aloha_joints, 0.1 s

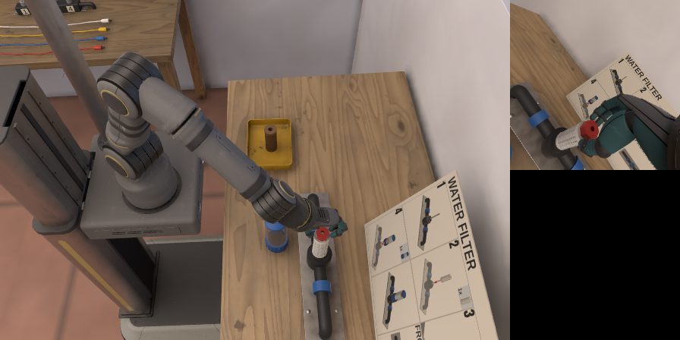R joints 36 13 4 115 45 31 -76, 462 -167 176, -2 -1 -100, 99 14 -2, 34, tips 13 16 104, 18 63 105, 3 62 105. Torso joints 562. Base. Camera 364 -583 1053, -4 55 -83, 100 -2 -6
[0.627, 0.232, 0.066, 2.004, 0.785, 0.536, -1.323, 0.42, 0.013, 0.016, 0.104, 0.018, 0.063, 0.105, 0.003, 0.062, 0.105, 0.562, 0.000, 0.000, 0.000]

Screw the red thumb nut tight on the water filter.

[0.743, 0.426, 0.122, 1.734, 0.723, 0.979, -1.792, 0.42, 0.012, 0.016, 0.104, 0.018, 0.063, 0.105, 0.003, 0.062, 0.105, 0.562, 0.000, 0.000, 0.000]
